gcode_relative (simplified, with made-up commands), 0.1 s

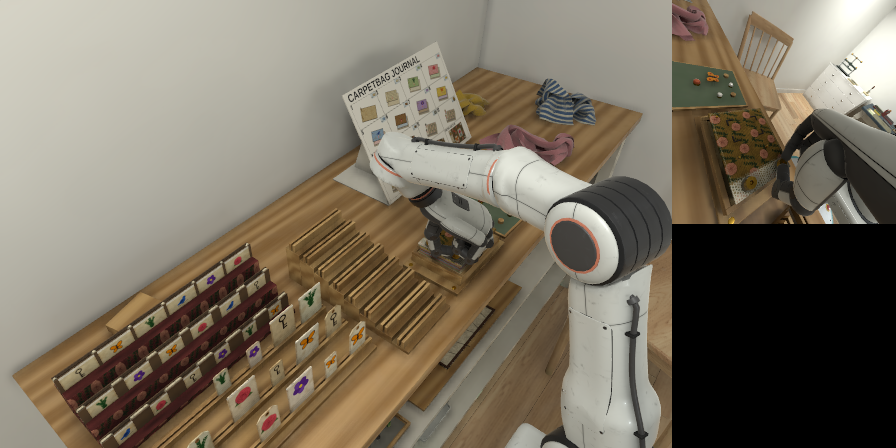R 443 -267 866, 1 -1 -100, -80 -59 0, 0, tips 24 51 154, 26 81 156, 9 64 89, -14 60 80, -31 59 72. Base. Camera 92 474 1634, 52 -56 -65, -75 -66 -3

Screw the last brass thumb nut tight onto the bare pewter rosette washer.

G91 G1 X0.7 Y0.0 Z0.1 A-0.2 B-0.1 C-11.0 S0.0
